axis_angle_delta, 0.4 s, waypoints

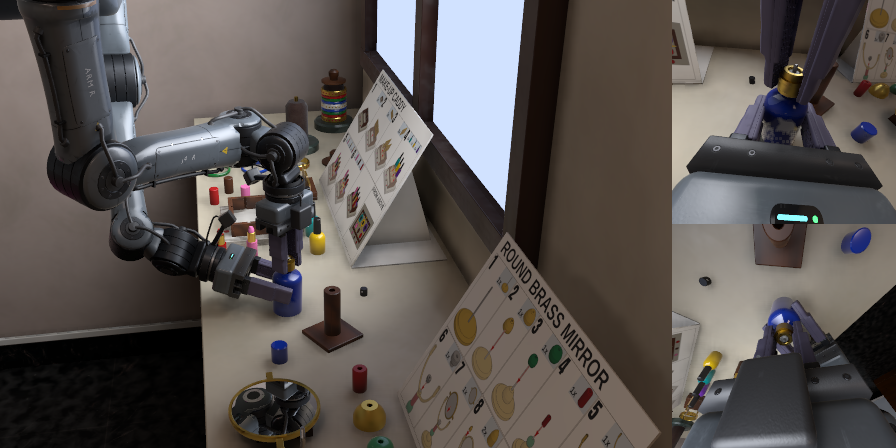R 310 -61 100, 0 -1 -100, -72 -70 1, 26. L 311 -61 51, 92 -29 -25, -30 -95 -1, 50. Base. Camera 218 -1304 799, 13 88 -45, 99 -15 -1

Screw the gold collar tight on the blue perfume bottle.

right position: 0.0 0.1 0.0; rotation: 0.22 -0.05 -0.97 2.7; gripper: 3.6
left position: 0.1 0.0 0.0; rotation: -0.86 0.49 0.15 0.3; gripper: 4.0
